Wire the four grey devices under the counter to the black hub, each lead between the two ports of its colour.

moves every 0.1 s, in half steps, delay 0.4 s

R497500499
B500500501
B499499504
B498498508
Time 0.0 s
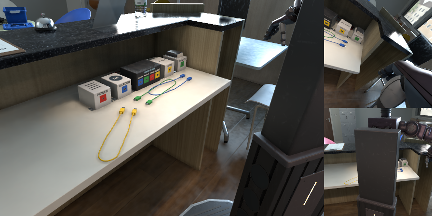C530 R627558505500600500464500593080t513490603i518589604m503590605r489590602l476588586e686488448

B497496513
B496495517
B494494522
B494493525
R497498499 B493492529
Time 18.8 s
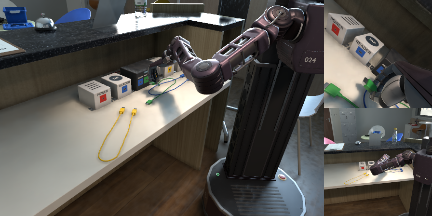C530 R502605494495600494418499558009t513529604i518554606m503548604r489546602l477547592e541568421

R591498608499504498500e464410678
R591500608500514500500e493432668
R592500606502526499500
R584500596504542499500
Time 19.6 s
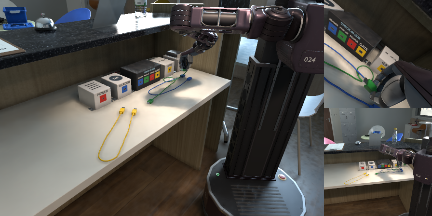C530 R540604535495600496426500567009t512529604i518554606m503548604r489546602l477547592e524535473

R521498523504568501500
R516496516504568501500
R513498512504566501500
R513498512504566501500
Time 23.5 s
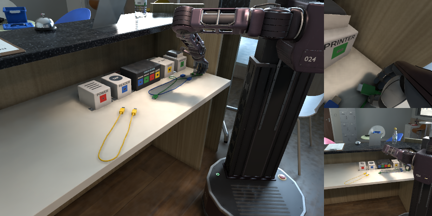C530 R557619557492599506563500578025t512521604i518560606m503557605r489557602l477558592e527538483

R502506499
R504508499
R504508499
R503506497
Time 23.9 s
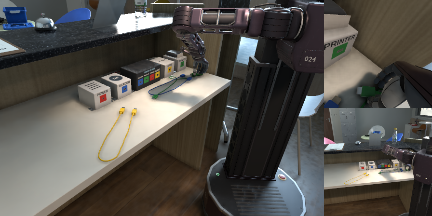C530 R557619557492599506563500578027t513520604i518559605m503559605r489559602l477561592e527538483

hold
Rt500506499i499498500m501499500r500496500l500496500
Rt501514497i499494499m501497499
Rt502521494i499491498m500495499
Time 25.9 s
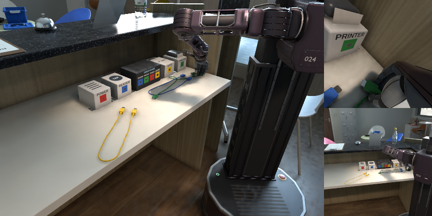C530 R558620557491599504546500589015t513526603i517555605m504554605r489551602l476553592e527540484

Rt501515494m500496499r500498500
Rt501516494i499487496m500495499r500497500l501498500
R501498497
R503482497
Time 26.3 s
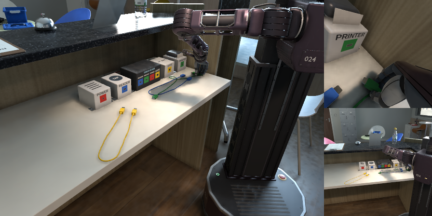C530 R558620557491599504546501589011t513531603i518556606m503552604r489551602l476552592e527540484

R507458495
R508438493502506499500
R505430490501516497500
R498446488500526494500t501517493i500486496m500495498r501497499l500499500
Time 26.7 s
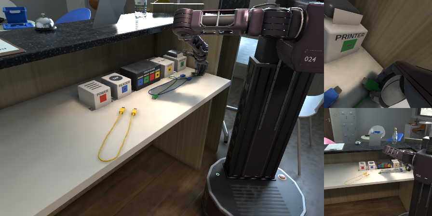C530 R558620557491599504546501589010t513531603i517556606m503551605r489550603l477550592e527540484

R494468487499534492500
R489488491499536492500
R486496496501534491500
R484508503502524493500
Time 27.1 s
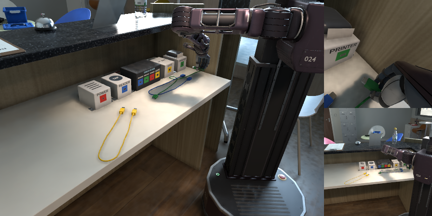C530 R558610556492600505550500587010t513531603i517556606m503551605r489550603l477549592e525537479

R482520510501512496500
R488520508
R495508504
hold
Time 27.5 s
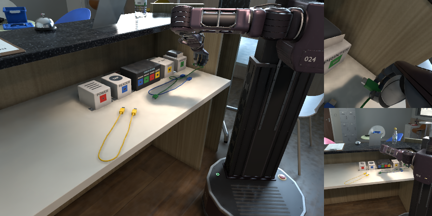C530 R556606555499600506568497573010t513530603i518555606m503551605r489549603l477548592e524536475

hold
R494504513500498506500
R483512529502494512500
R475516543501492516500
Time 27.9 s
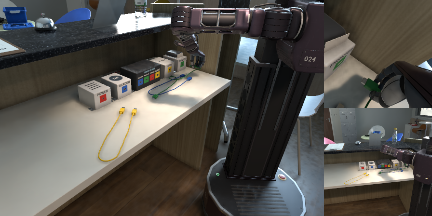C530 R553609556501600506572495569010t513530604i518555606m503551605r489549603l477548592e525537477

R471514544501492515500
R472506535501496510500
R476502523
R482498515
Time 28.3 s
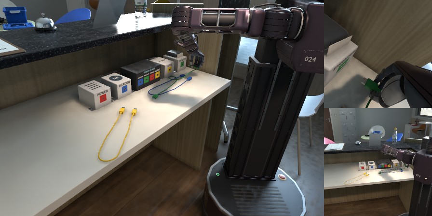C530 R551610559497600506571498570010t513530604i518555606m503551605r489549603l477548592e526537480

R486498509
R492498507
R493498505
hold
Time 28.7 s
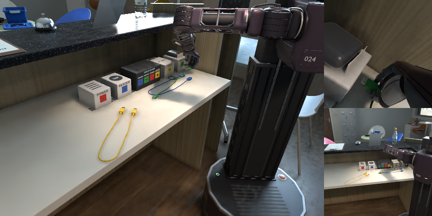C530 R546613567490599507569502573010t513530604i518555606m503551605r489549603l477548592e528538486

R495498504
hold
hold
hold
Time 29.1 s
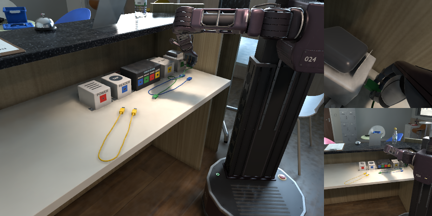C530 R544613568490599506569502572010t513530604i518555606m503551605r489549603l477548592e528538488

R501496497
R508496493
R511498490
R513498489
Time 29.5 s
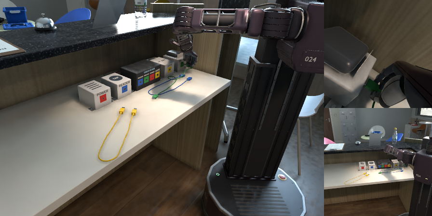C530 R544613568490599506569502572010t512530603i518555606m503551605r489549603l477548592e529539488

R511498490
hold
R503498497
R502498499
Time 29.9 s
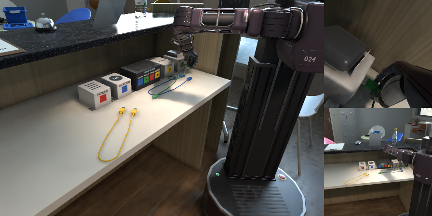C530 R545613568490599507569502573010t513530604i518555606m503550605r490549603l477548592e528538487

hold
R502500499
R501502502
R499502504
R498500505
R496498506
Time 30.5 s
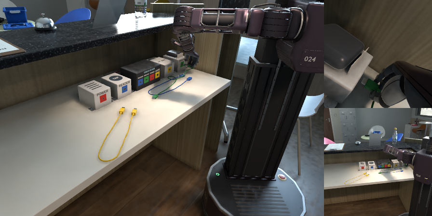C530 R545613567490599507569502573010t513530604i518555606m503550605r490549603l477548592e528538486

R495498504
R495498504
R493498505
R495498504
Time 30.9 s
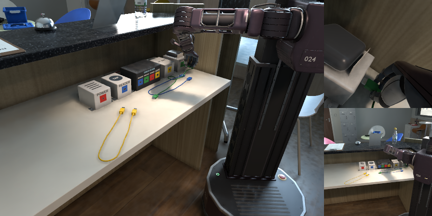C530 R545613568490599507569502573010t513530604i518555606m503550605r490549603l477548592e528538487

hold
R496498501
hold
hold
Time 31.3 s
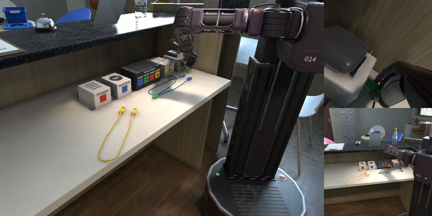C530 R544613569490599507569502573010t513530604i518555606m503551605r490549603l477548592e529539488

R493498505
R487498506
R484498510
R482496510
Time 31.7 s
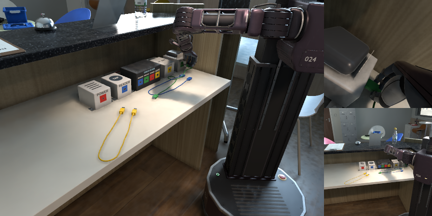C530 R544613569490599506569502572010t512530604i518555606m503551605r489549603l477548592e529539488

R481496511
R481498511
R477498512
R475498513
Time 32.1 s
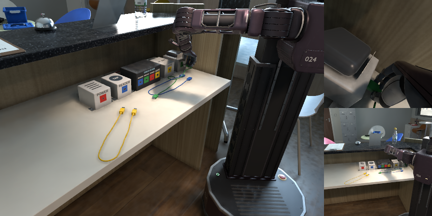C530 R543613570490599506569502572010t511530603i518555606m503551605r489550603l477548592e529539489

R475498513
R479498512
R489498506
R503500497
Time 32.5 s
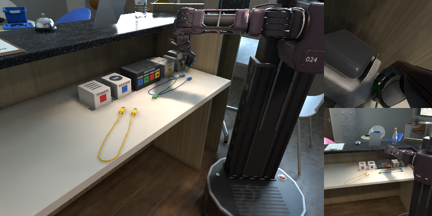C530 R541613571491599506570502572010t509531603i518555606m502551605r489550603l477548592e530540490

R510500492
R513500489
R514498491
hold
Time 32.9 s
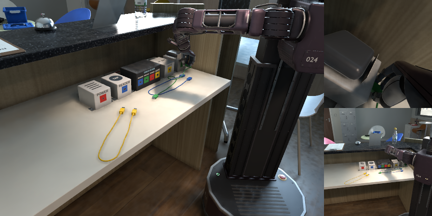C530 R541613571491599506570502572010t509531603i518555606m501551605r489550603l477548592e530540490

hold
hold
R505500496t502516494i498488496m501497498r500499500l500501500
R505496496t501506498i499494498m501501500r500503500l499505500
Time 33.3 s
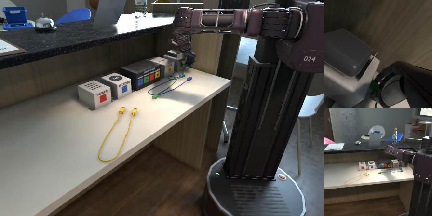C530 R542613570490599507568502573010t512530603i519555606m503550605r490549603l477548592e529539488

R514480491t501494500i499501499m500507500r500509500l499510500
R521462480500498500500t500490501i499503500m500508501r500508499l500510500
R516452454500484500500t499490501i499503500r500508499l501508500
R505454428500466500500m500503500r500504500
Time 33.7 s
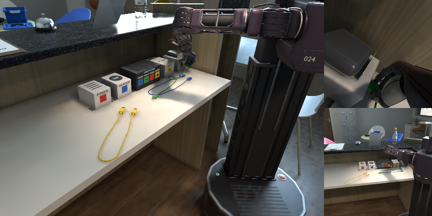C530 R542613570490599507568502573010t512530603i519555606m503550605r490549603l477549592e529539488

R489464408500450500500t500498500
R477476402499442498500
R468486401501438497500
R465492404502436499500e500514403
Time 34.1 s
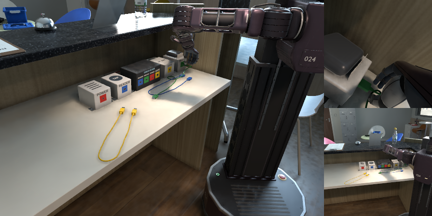C530 R545607566489599506566502575023t512522604i518558606m503558605r490558602l477559592e527536483

R463494407500436500500
R460496408500436500500
R456498409500438500500
R452498411502438499500
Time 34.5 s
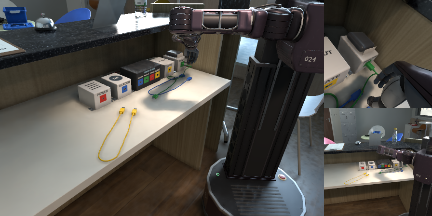C530 R540602547488599503534501594026t512520604i517559606m503559605r490560602l477561592e523536463

R452498415502438499500
R448500417500436500500
R444502418500436500500
R443502420500438500500
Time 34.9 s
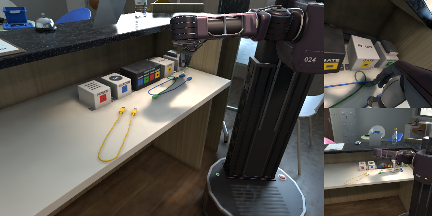C530 R531601529488599498491501600026t512520604i517559606m503559605r490560602l477561592e524539446

R441504421500438500500
R444506424500440500500
R452514434501446502500
R459520444499456503500e505500490
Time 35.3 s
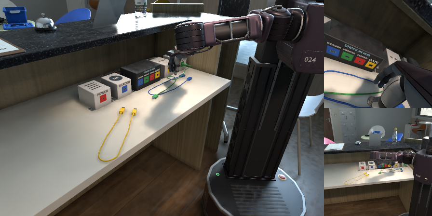C530 R520601513491599495450500586026t512520604i517559606m503559605r490560602l477561592e527541433

R476528466498474501500e497490503
R489530487e493490511
R499522498500498500500e495498510
Re498498505
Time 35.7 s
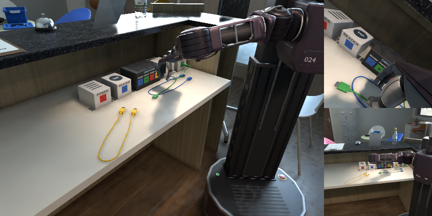C530 R508603498494600492419500559026t512520604i517559606m503559605r490560602l477561592e530544426

hold
hold
hold
hold
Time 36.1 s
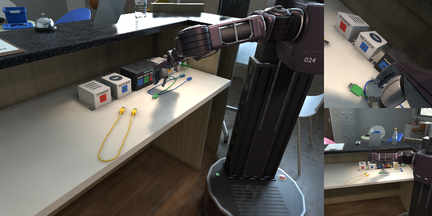C530 R505609494495599491413500549026t512520604i517559606m503559605r490560602l477561592e530543427

hold
R501498502
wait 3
R495512485500498500500
R490524470500496500500
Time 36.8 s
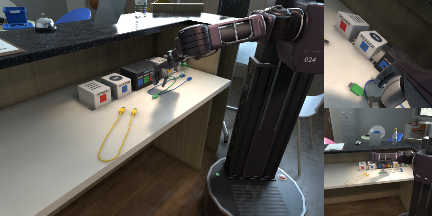C530 R505609494495599491413500549026t512520604i517559606m503559605r490560602l477561592e530542427

R484536461
R486540467501498502500
R492538477
R499532492
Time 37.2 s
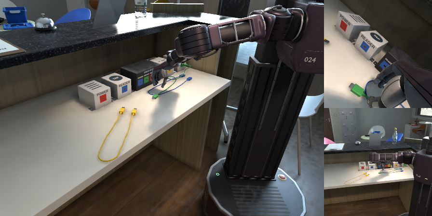C530 R504610492495599491413500549026t512520604i517559606m503559605r490560602l477561592e530543427

R503522501
R505514509
R506506511
R506502511
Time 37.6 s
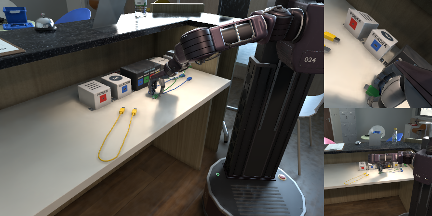C530 R501618487494599491412499547026t512520604i517559606m503559605r490560602l477561592e531544424

R508500510
R507500508
R506500506m500501501
hold
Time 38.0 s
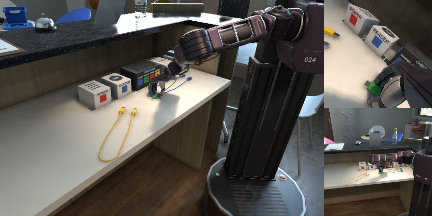C530 R502620488494599491412499547026t512520604i517559606m503558605r490560602l477561592e531546426

hold
hold
R502502499499502498500m499501501
R502502499499504498500t500504500i500494500m499496501r500495500l500495500
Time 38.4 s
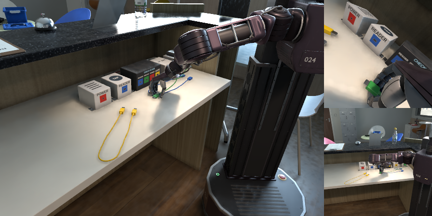C530 R503620490494599491412499547026t512520604i517559606m504558605r490560602l477561592e530546427

R502502499500504500500
Rt500504500i500494499m500495500r500495500l500495500
Rt500504500i500493500m500494500r500494500l500495500
R503502497r500495500l500495500
Rt500499500i500500499m500495500r500494500l500495500
Rt500501500i500497499m500499500r500493500l500493500
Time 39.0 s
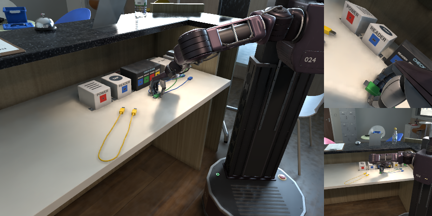C530 R503620490494599491413499549020t512523604i517555606m503556605r490556602l477558592e530546427

Rt501510498i500492498m500498499
R501502497t502519495i499488497m500496499
Rt502523492i499486495m501495498r500495498
Rt502523492i499485495m501494498l500498500
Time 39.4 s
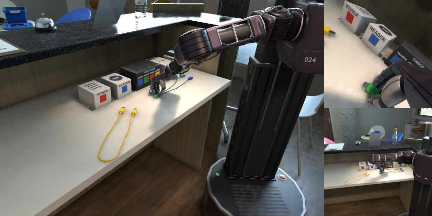C530 R503620490494599491413499549016t512523605i518551606m503552605r490550602l477552592e530546427

hold
Rr501497499
Rt502523491i499484494m500493497l500499500
hold
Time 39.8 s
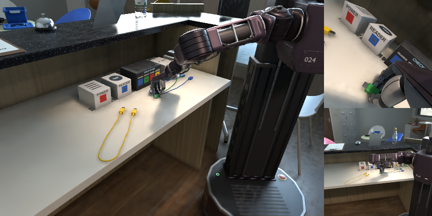C530 R503620490494599491413499549013t512525605i517550606m503551605r489546603l477546592e530546427

hold
hold
hold
Rt502519493i500488495m500495498r500500499l500502500
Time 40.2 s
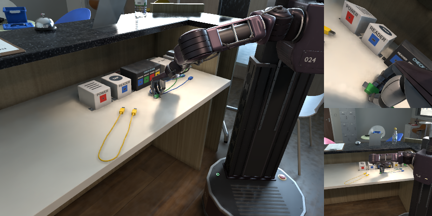C530 R503620490494599491413499549012t512525605i517550606m504551605r490544602l477544592e530546427

Rt501508498i501497498m500501500r500507500l499506500
Rt500497500i501506499m500507500r500513500l500512500
Rt500495500i500508499m500508500r500511500l500514500
Rt500494500i500508499m500508500r500509500
Ri500505500m500507501l501506500
Ri500501500m500506501
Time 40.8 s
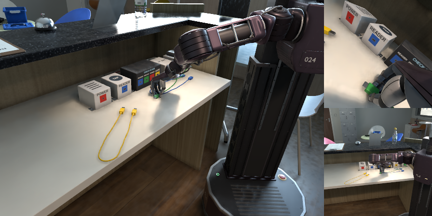C530 R503620490494599491413499549013t513525604i518551606m503551605r490546602l477546592e530546427

Rt500498500l500501500
R504500501t500499500
R508500504t500501500m500503501
R510500505t500504500i500499500m500502501r500496500l500496500
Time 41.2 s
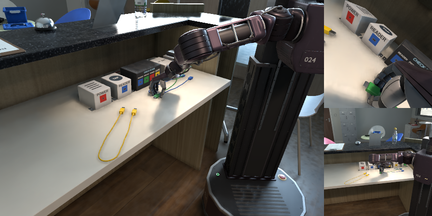C530 R503621490494599491413499549026t513520604i518559605m503558604r490559602l477560592e530546427

R511500507t501512497i500495499m500498500
Rt502519495i500491498m500495499r500496500
Rt500496501i500501501m500498501r500503500l500503500
R504500501t499490502i500504501m499499501
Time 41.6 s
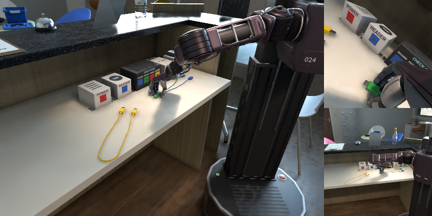C530 R504620490494599491413499549028t513519604i518559605m504561605r490559602l477561592e530546427

Rt499489502r500503500
Rt500496501
hold
Rt500501500
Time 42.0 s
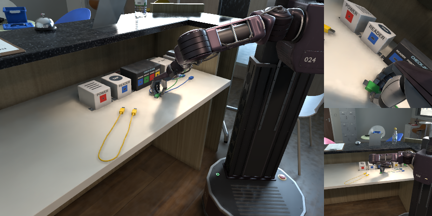C530 R505620491494599491413499549019t513526604i518557605m504558605r490557602l477559592e530546428

R503502501500498500500i500499500
R503502503500494500500
R504500505500494500500t500507500i500494500m500495501r500495500l500495500
R504500505t500506500
Rt500506500i500494500m500495500r500495500l500495500
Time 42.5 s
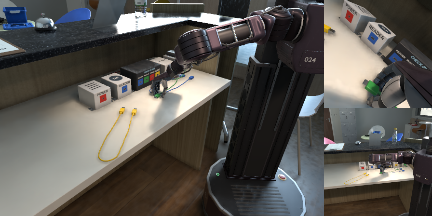C530 R505620491494599491413499549027t512519605i518559605m503558605r490559602l477561592e530546428

Rt500506500i500494500m500494500r500495500l500494500
Rt500501500i500499500m500494500r500495500l500494500
Rm500494500r500495500l500494500
Rt501508498i499494498m500498499r500493500l501494500
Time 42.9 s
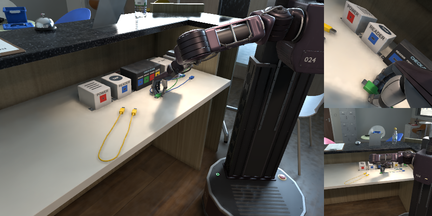C530 R505620492494599491411499546017t512524605i518554606m503554606r490555602l477557592e529547429

Rt501517495i499490497m500497498
Rt502524492i499486496m500496498
Rt503524491m501496498r501496499
Ri499485495
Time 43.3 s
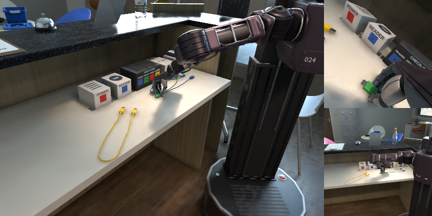C530 R505620492494599491411499546014t512524605i518553606m503550606r489549602l476549592e529547429

Rm500495498l500499500
Rm500495498r500496498
Rt502523491i500484495
hold
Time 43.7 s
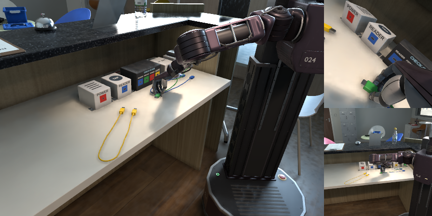C530 R505620492494599491411499546010t512528605i518553606m503549605r490547603l477546592e529547429

hold
R504480501
R505458502499502498500
R508440504500514500500
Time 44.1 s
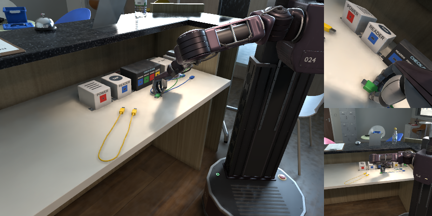C530 R505620492494599491411499546010t513528605i518553607m503549605r489546602l477545592e529547429

R510436505501532502500
R510446503503548501500
R509460501503556501500
R508472499504562501500
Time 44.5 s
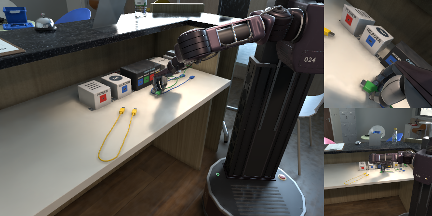C530 R506614493494599491413500549010t513528605i519553607m503549605r489546602l477545592e530545426

R508480499504562501500
R508484499504562501500
R506488500504560501500e500416506
R504492501504552501500
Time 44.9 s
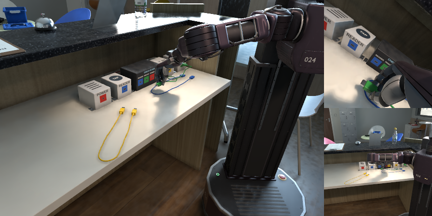C530 R507605493492600495432498573010t513528605i519553607m503549605r489546602l477545592e533540420

R503494503502544499500
R503496503502540499500
R501496504502540499500
R501498504502540499500
